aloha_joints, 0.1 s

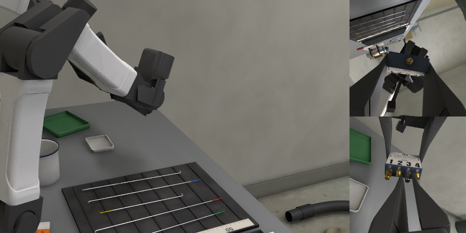R joints 29 13 119 -15 39 106, 368 52 181, 12 95 -28, 62 15 77, 13. L joints 15 -18 129 19 43 -66, 367 115 164, 31 -84 -43, 85 5 52, 54. Camera 40 -922 536, 41 82 -40, 90 -43 5
[0.269, -0.320, 2.256, 0.324, 0.753, -1.152, 0.73, 0.507, 0.224, 2.077, -0.270, 0.689, 1.842, 0.18]

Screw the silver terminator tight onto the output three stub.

[0.268, -0.320, 2.256, 0.324, 0.761, -1.152, 0.59, 0.506, 0.223, 2.095, -0.281, 0.688, 1.941, 0.30]
